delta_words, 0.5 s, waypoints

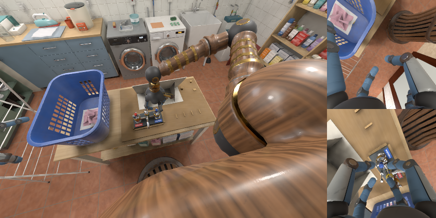R -50 655 429, 0 100 0, -88 0 -47, 57, tips 0 -39 179, 37 0 178, 0 37 178, -38 0 178. L -528 408 45, 14 99 5, 99 -15 7, 33, tips 0 27 179, 146 0 158, 0 -27 179, -146 0 157. Base. Head -28 58. Camera 1660, 0 85 52, 100 0 0

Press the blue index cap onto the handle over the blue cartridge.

R left 1 up 98 tipaway 0 open 13t500494500i508500500m500508500r493500501 L right 0 tipaway 0 open 1t500500500i500500500m500500500r500500500 B500500500
